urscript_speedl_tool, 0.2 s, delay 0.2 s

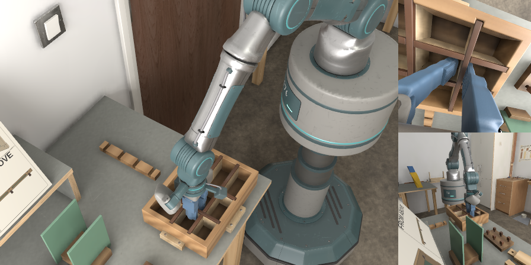R -14 1105 624, 0 100 0, -54 0 -84, 15. Base. Camera 1151, 0 78 63, 100 0 0

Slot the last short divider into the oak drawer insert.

speedl(in_tool([-0.003, 0.003, -0.022, 0.00, 0.00, 0.00]), a=5)
rq_move(213)
set_base([0.000, 0.000, 0.00])
